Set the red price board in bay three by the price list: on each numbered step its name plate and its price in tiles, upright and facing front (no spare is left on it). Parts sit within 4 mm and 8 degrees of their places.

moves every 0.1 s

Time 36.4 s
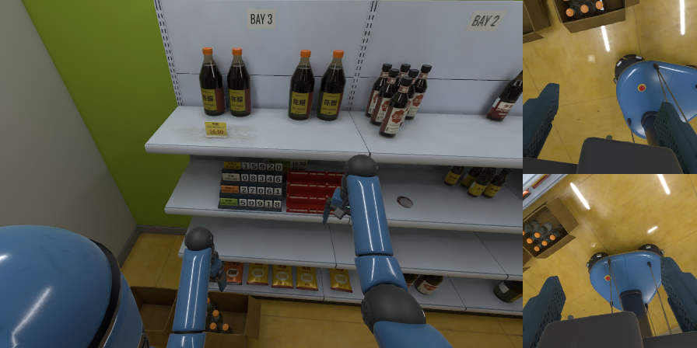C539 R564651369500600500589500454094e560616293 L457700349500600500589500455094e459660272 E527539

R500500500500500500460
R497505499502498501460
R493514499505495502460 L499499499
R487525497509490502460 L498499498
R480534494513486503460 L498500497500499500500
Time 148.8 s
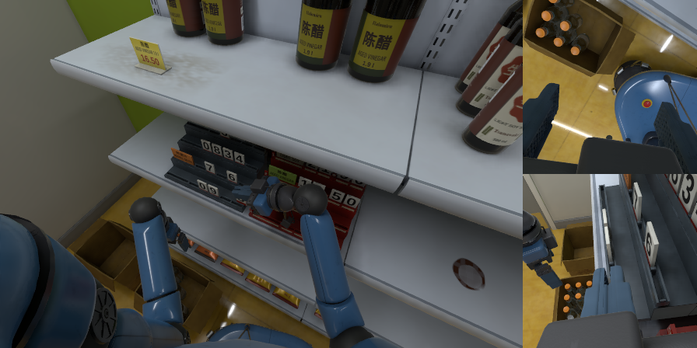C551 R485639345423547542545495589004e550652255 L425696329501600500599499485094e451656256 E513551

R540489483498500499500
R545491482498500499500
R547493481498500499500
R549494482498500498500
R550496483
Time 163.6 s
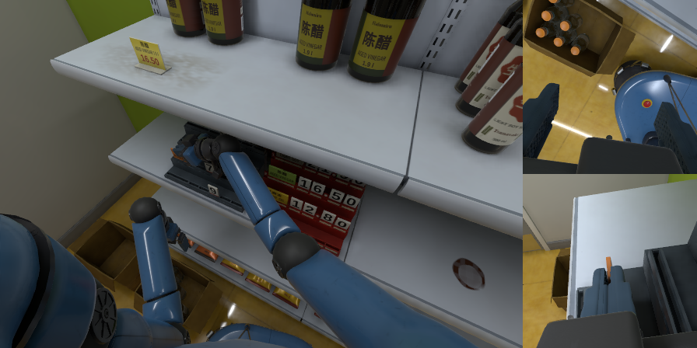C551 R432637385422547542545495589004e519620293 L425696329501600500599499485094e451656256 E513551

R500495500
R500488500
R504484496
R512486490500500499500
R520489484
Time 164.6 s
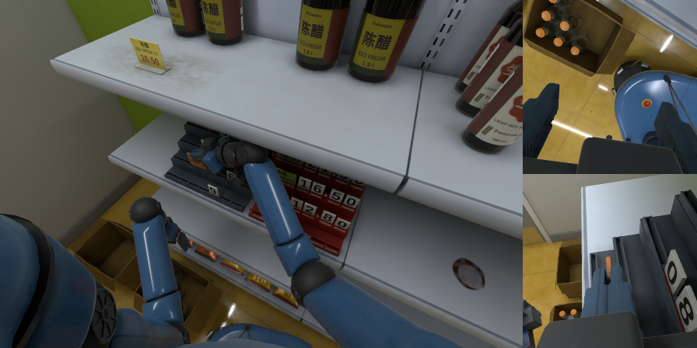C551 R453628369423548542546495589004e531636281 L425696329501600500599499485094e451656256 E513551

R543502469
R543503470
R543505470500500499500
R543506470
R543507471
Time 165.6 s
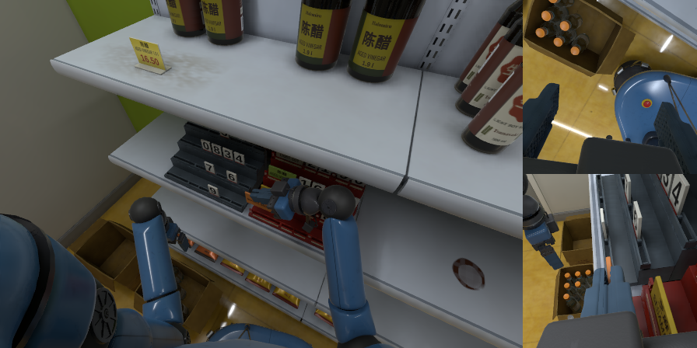C551 R497636339424550542545495589004e553654251 L425696329501600500599499485094e451656256 E513551

R515513489501500502500
R506513494501500502500
R501511498
R500505499500500501500
hold
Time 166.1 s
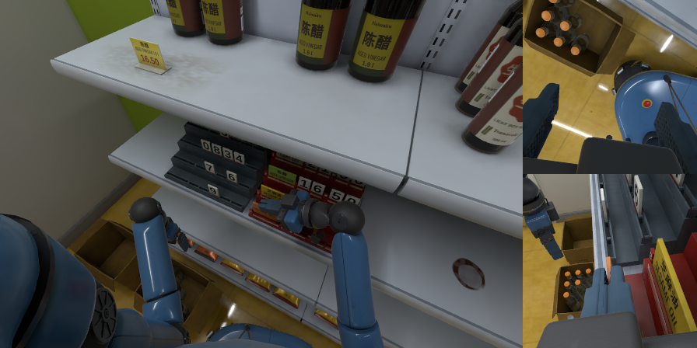C551 R501641336423547542545495589004e556655243 L425696329501600500599499485094e451656256 E513551

hold
hold
R500505500
R500509500501499500500
R500510500
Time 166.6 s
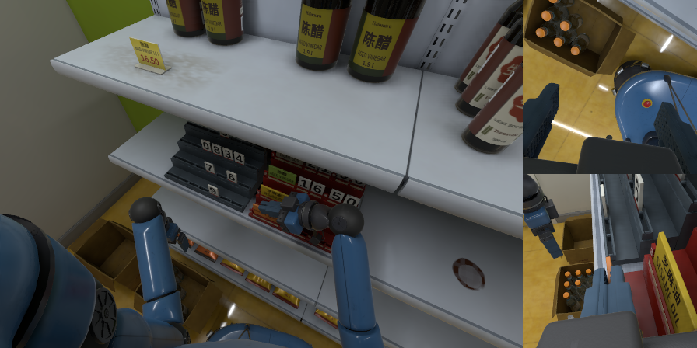C551 R501644336422547542545494589004e556655242 L425696329501600500599499485094e451656256 E513551

R500509500500500500500
R500505500
hold
hold
R500500500500500500515
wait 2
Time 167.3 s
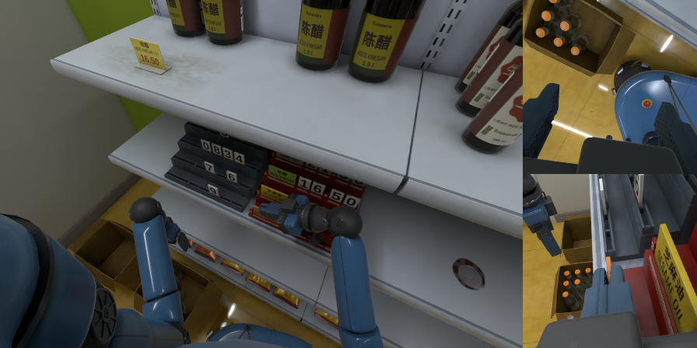C551 R501646336422547542545495589004e556655241 L425696329501600500599499485094e451656256 E513551

hold
hold
hold
R496495501
R490487504499500499500
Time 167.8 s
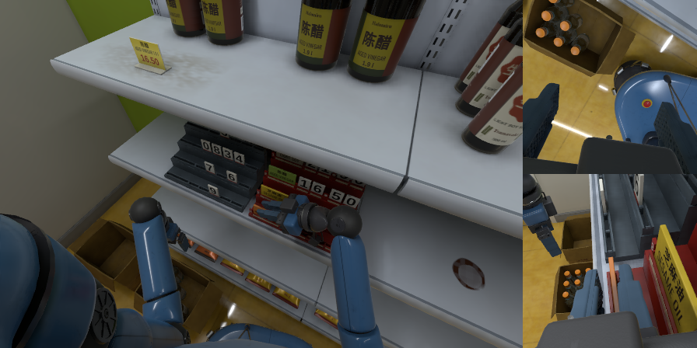C551 R501645336422547542545495589019e556655241 L425696329501600500599499485094e451656256 E513551

R484481510
R481478519
R479477526499500500500
R477476532
R476477537499500500500
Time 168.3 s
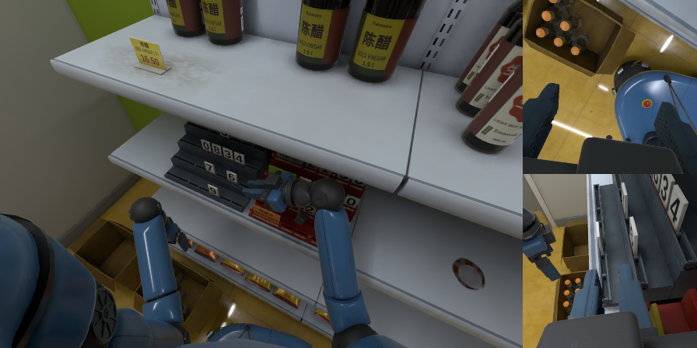C551 R490634348423548541545496589019e550651259 L425696329501600500599499485094e451656256 E513551

R475478539499501501500
R475481541499501501500
R475484542
R475488540500500501500
R475492538
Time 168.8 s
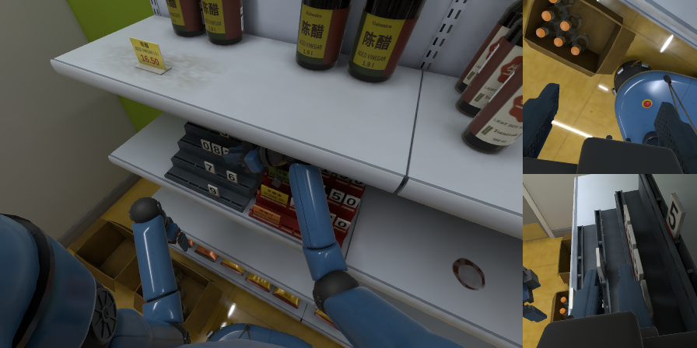C551 R476624370422548540545498589019e541639282 L425696329501600500599499485094e451656256 E513551

R476498533499501501500
R478504527
R481509520
R484512513500500501500
R489510507
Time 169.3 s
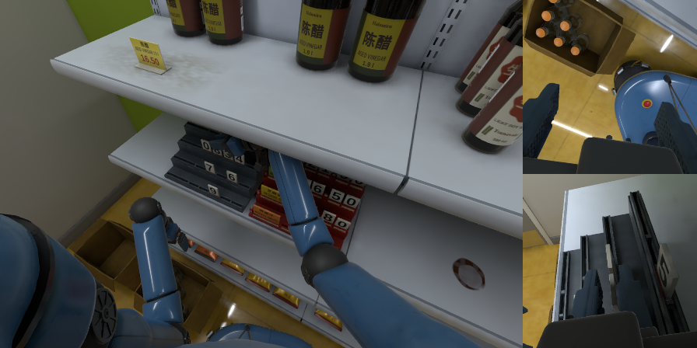C551 R464627383421547540545500589019e535630291 L425696329501600500599499485094e451656256 E513551

R496505502
R500501500
hold
hold
R500500500500501500481
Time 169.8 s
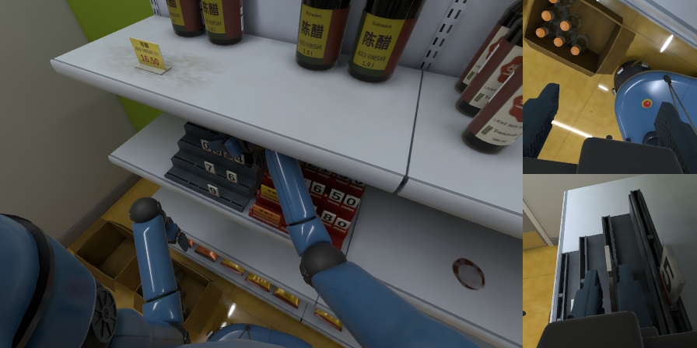C551 R463628384421547540546500589019e535630291 L425696329501600500599499485094e451656256 E513551

hold
hold
hold
hold
hold
R500495500
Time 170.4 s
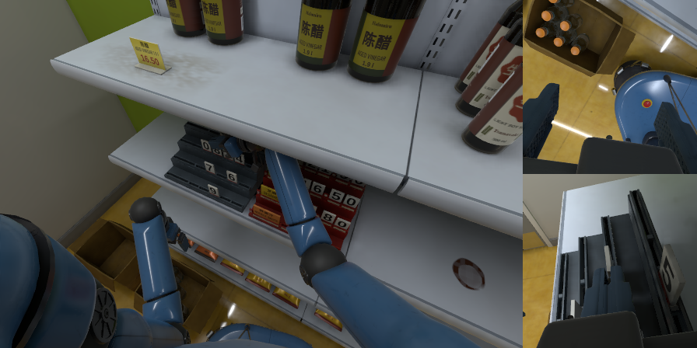C551 R463628384422547541546500589004e535630291 L425696329501600500599499485094e451656256 E513551

R500488500
R501485495
R503486487501500500500
R507489479
R513492474
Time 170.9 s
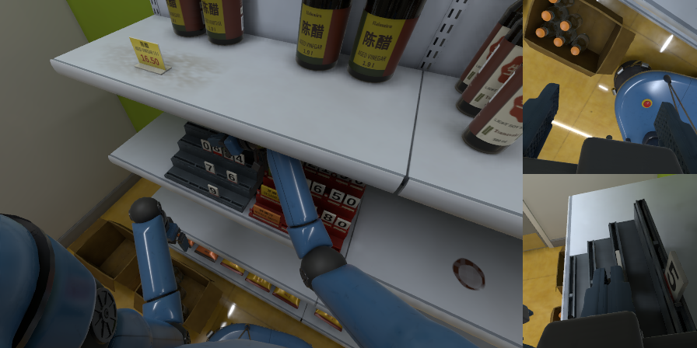C551 R464621379422547541546499589004e535632289 L425696329501600500599499485094e451656256 E513551

R520496470501499501500
R525498468
R529501466
R533505465
R536508465501499499500
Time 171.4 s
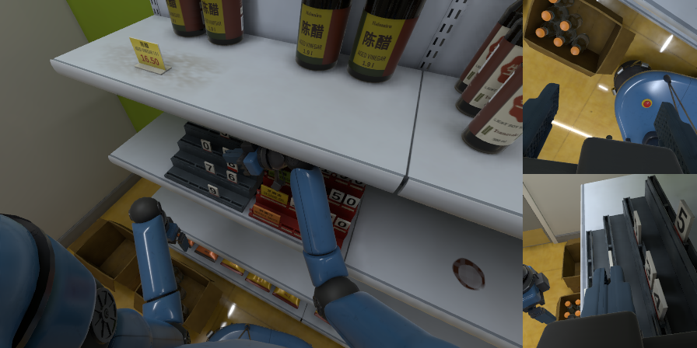C551 R479621361421545542546498589004e543643276 L425696329501600500599499485094e451656256 E513551

R538511466
R539514467
R539515468
R540516469501500499500
R540518470
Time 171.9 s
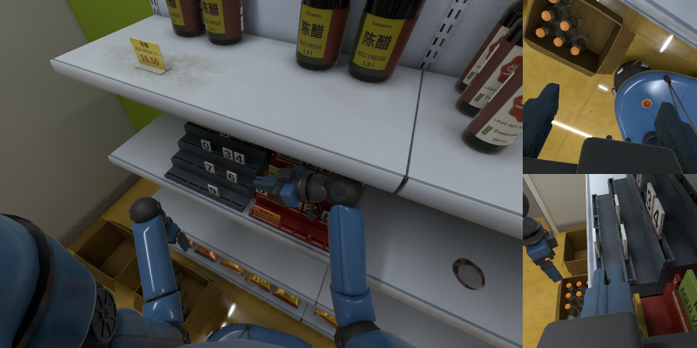C551 R500628343422546542546496589004e554652257 L425696329501600500599499485094e451656256 E513551

R539519471500499499500
R537519472
R534518474
R530517476500500499500
R524514479
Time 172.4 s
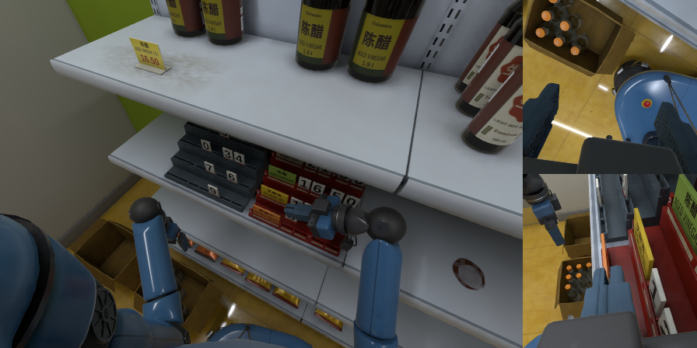C551 R520638329422547542545495589004e558656238 L425696329501600500599499485094e451656256 E513551

R518511483
R512508489
hold
R501501500501500500500
hold
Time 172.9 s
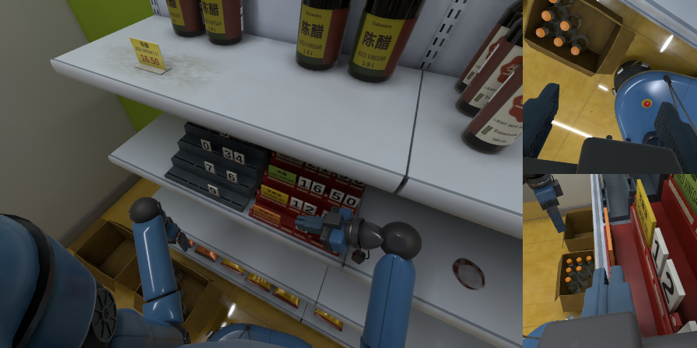C551 R525642324422547542545495589004e557656232 L425696329501600500599499485094e451656256 E513551

hold
R500504499
R501509500
R501511500
R500512500499500501500
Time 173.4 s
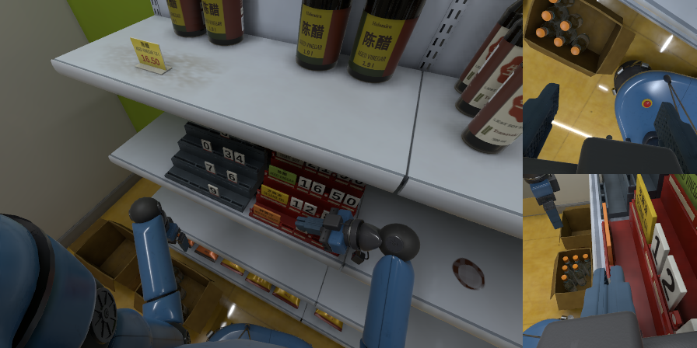C551 R526644324424548543545492589004e557656231 L425696329501600500599499485094e451656256 E513551

hold
hold
hold
hold
R500495501
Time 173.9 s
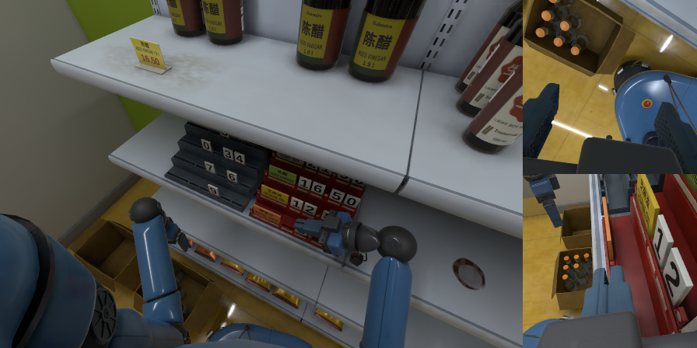C551 R526646323422547542545494589004e557656229 L425696329501600500599499485094e451656256 E513551

R499484501
R498486501
R499496500
R500504500
R500509500
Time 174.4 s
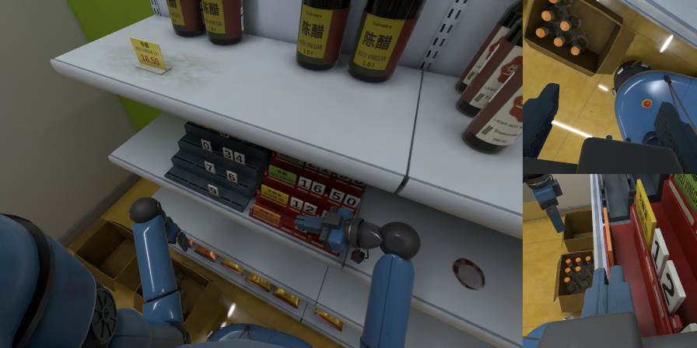C551 R525642324422547542545494589004e557656232 L425696329501600500599499485094e451656256 E513551

R500510500
R500511500
R500512500
hold
hold
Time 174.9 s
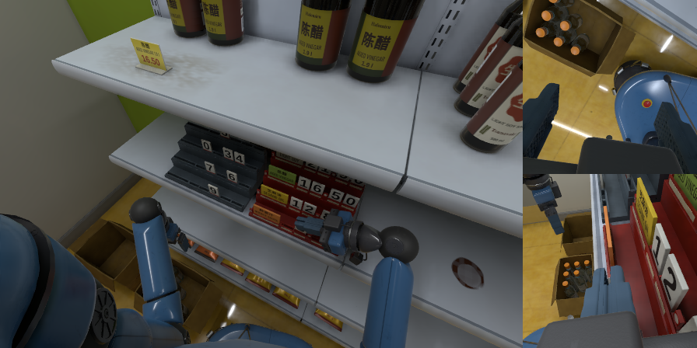C551 R526644324421544544545493589004e557656231 L425696329501600500599499485094e451656257 E513551

hold
R500502501
R501494501
R500492500
R500496499
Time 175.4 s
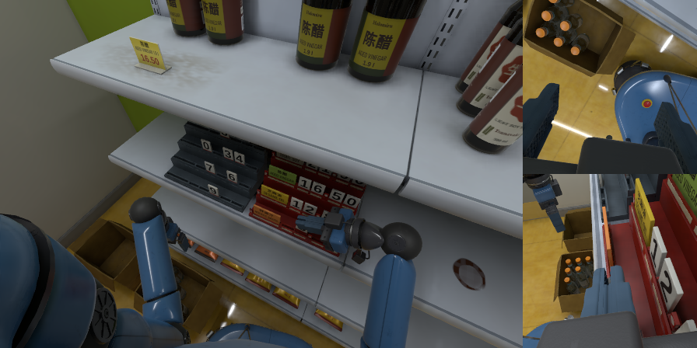C551 R526642323422547542545495589004e557656232 L425696329501600500599499485094e451656255 E513551

R500503499
R501509499500500500500
R500511500
R500509501
R500505501
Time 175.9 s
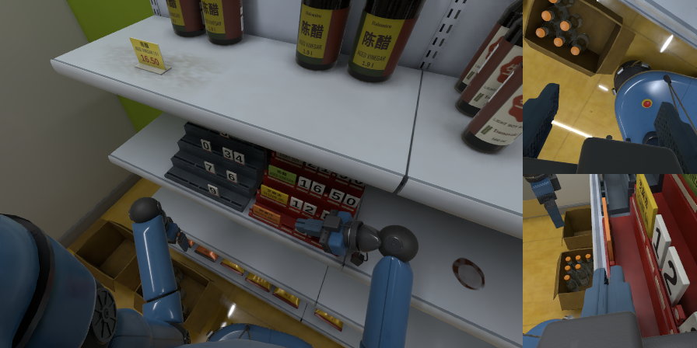C551 R526646324422547542545495589004e557656230 L425696329501600500599499485094e451656256 E513551

hold
hold
R500500500500500500515
hold
hold
hold
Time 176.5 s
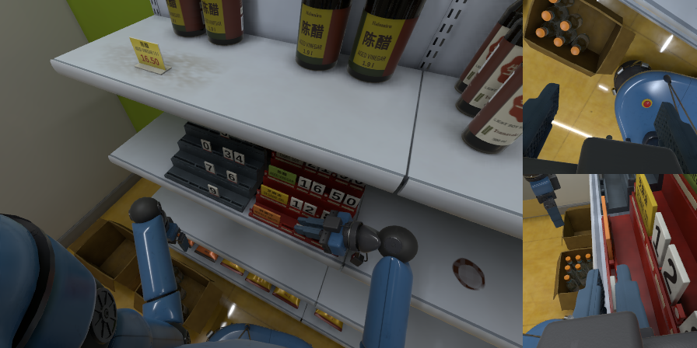C551 R526646324422547542545495589019e557656230 L425696329501600500599499485094e451656256 E513551

R498499500
R493492503
R488484506
R484480512
R481479519499500500500
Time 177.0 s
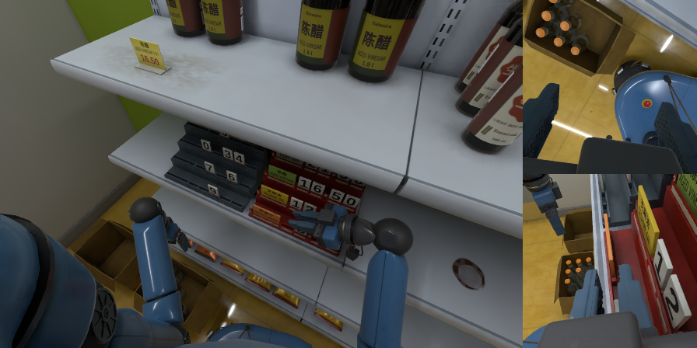C551 R521640327422547542545495589019e558656235 L425696329501600500599499485094e451656256 E513551

R479478525
R477477530500500501500
R475477534500500502500
R474478536500500503500
R474479538501500503500
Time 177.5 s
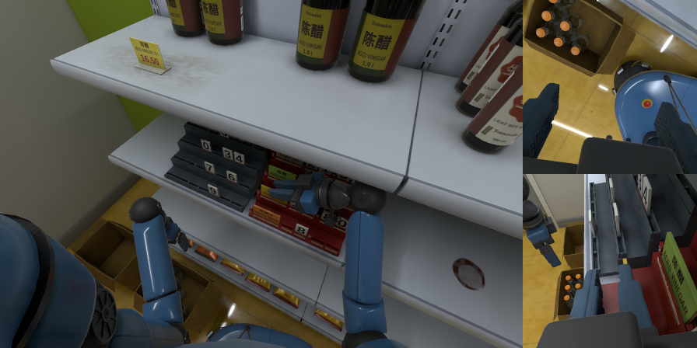C551 R508628343421545541545497589019e556652257 L425696329501600500599499485094e451656256 E513551

R473480540501501503500
R473481541501501503500
R473483542501500503500
R473484542501500503500
R472486542501501503500
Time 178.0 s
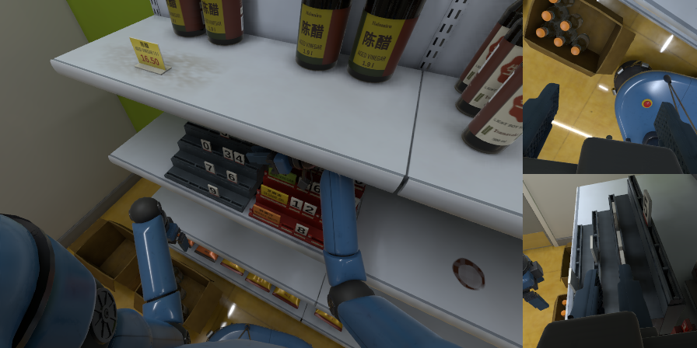C551 R492618366419541542545498589019e550642278 L425696329501600500599499485094e451656256 E513551

R473489541501501502500
R473492540501500502500
R473495537
R475498534500501501500
R477502528
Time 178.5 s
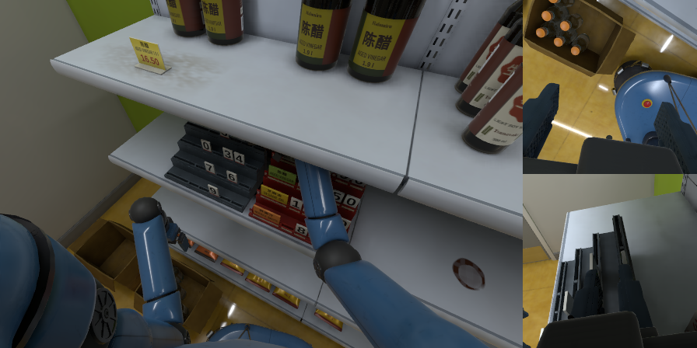C551 R477614387417538542545500589019e542629294 L425696329501600500599499485094e451656256 E513551

R480506523500501500500
R484510516
R489511510
R495508505
hold
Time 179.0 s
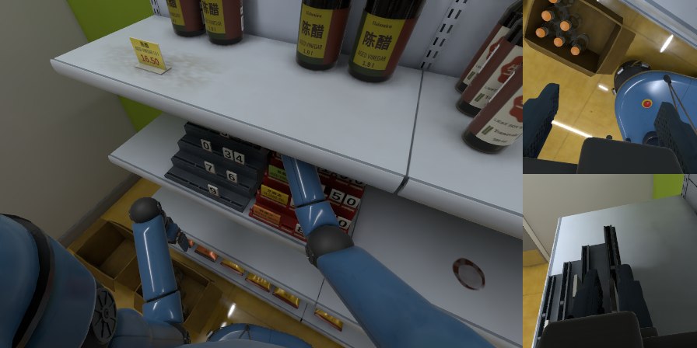C551 R469618395418538542546500589019e538623298 L425696329501600500599499485094e451656256 E513551

hold
hold
R500500500499500499481
hold
R500499500500500500500
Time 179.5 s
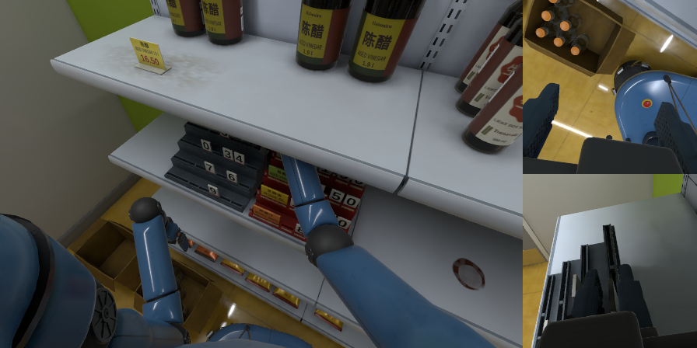C551 R469618395418539542546500589019e538623298 L425696329501600500599499485094e451656256 E513551

R500500499
hold
hold
R500498500
R500492500501500501500
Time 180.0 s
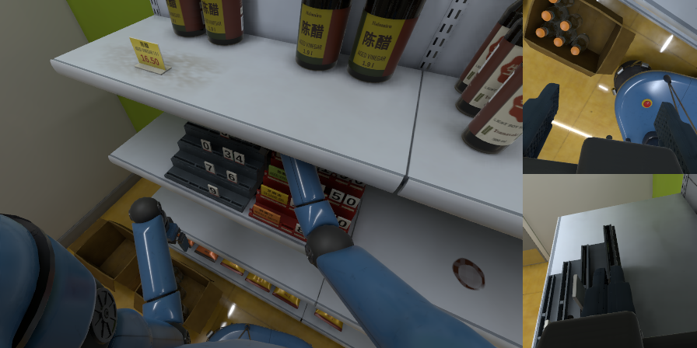C551 R469618395418538542546500589003e538623298 L425696329501600500599499485094e451656256 E513551

R502485499501500502500
R506485493501500503500
R512489486501500503500
R518493479501500502500
R523495474501500502500
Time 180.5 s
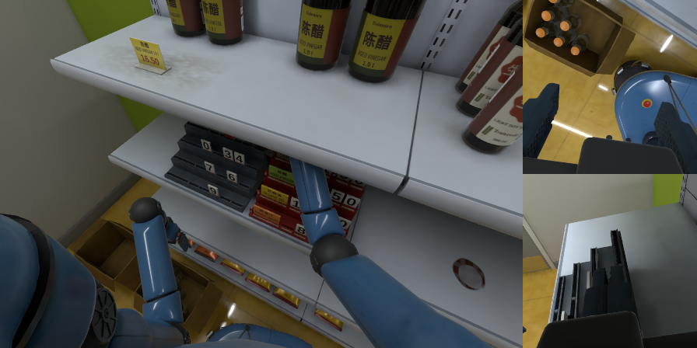C551 R475612388417534544546500589003e541628295 L425696329501600500599499485094e451656256 E513551

R526498469
R528500466
R531502463
R533504462
R534506461500499499500
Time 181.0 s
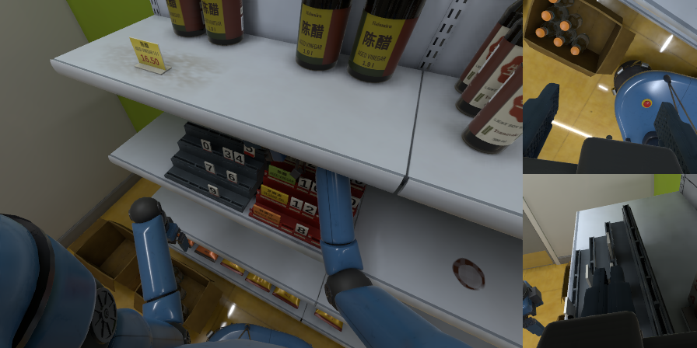C551 R492612369416533544546500589003e549640281 L425696329501600500599499485094e451656256 E513551

R534507460499499498500
R534509460
R534510461499500498500
R534512462498500497500
R534514462498499497500
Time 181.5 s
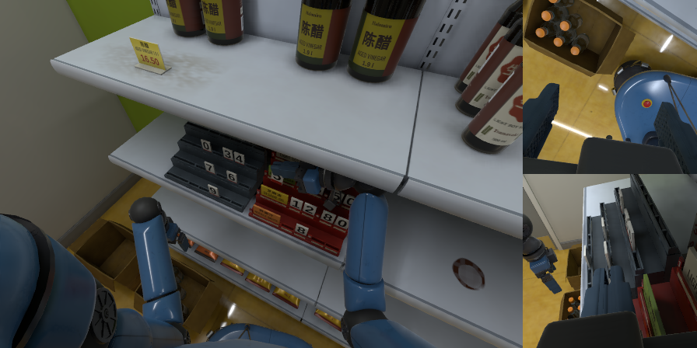C551 R511618347418537543547500588003e557649265 L425696329501600500599499485094e451656256 E513551

R535517463
R534519464499499498500
R533521466498500498500
R532522467498500498500
R530523470
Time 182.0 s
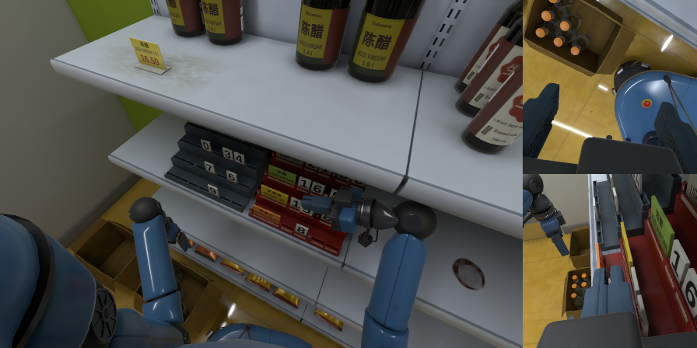C551 R529628328419541542546500589003e561655245 L425696329501600500599499485094e451656256 E513551

R526523473
R521522477
R515521482
R508518489501499501500
R502514494501499502500
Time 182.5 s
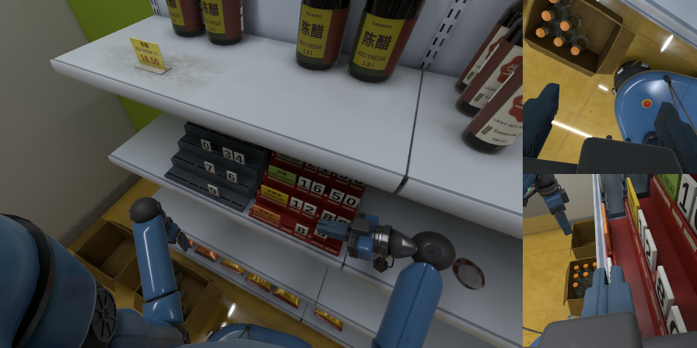C551 R538639319418539542546500589003e557656232 L425696329501600500599499485094e451656256 E513551

R500508497
hold
hold
R500505500
R500510500
